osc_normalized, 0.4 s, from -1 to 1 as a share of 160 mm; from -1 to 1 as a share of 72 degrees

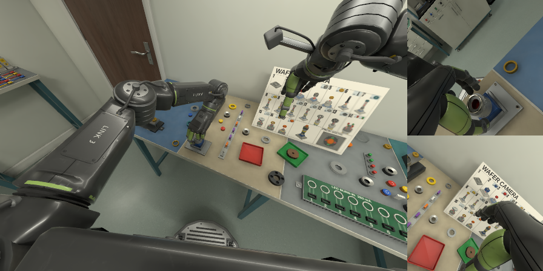R 451 -197 305, 0 0 -100, 94 -33 0, 96, tips 15 -12 123, 21 106 124, 4 106 125, -13 107 122, -28 104 102. L 485 74 70, 0 0 -100, 82 -57 0, 51, tips 15 -14 124, 24 -80 125, 7 -80 125, -10 -40 66, -21 -39 59. Base. Head 6 50. Camera 100 5 550, 63 7 -77, 10 -99 0

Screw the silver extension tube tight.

[0.000, 0.005, 0.001, 0.000, 0.000, 0.000, -1.00, 0.000, 0.000, 0.000, 0.000, 0.000, 0.000, 0.000, 0.000, 0.000, 0.000, 0.000, 0.000, 0.000, 0.000, 0.000, -0.002, 0.006, 0.005, 0.002, 0.005, 0.394, -0.07, 0.000, 0.000, 0.000, 0.000, 0.000, 0.000, 0.000, 0.000, 0.000, 0.000, 0.000, 0.000, 0.000, 0.000, 0.000, 0.000, 0.000, 0.000, 0.000, 0.000]
